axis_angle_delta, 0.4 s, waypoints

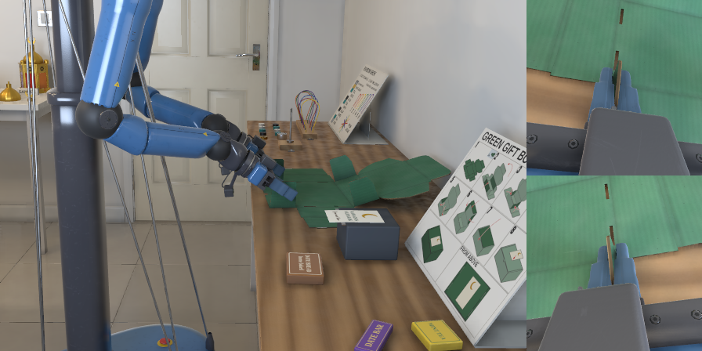R 420 -121 840, 83 0 -56, 0 -100 0, 6. L 422 109 840, 83 -1 -56, -1 -100 0, 6. Base. Camera 170 -1616 1304, 11 96 -27, 99 -11 2

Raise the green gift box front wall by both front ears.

right position: 0.9 -0.1 0.2; rotation: 0.01 1.00 -0.02 12.2; gripper: 0.0
left position: 0.9 0.1 0.2; rotation: 0.06 1.00 0.03 12.1; gripper: 0.0
